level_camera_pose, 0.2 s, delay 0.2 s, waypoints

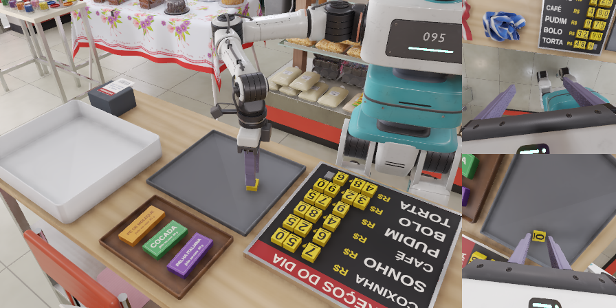R 26 677 781, 0 100 0, 22 0 97, 44. L 576 415 748, 0 100 0, -93 0 36, 128. Base. Camera 1573, -3 61 79, 100 5 0
R507669445500600500522500597044 L644604437500600500407500536128 B500500500

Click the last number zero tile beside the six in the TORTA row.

R507670445500600500522500597044
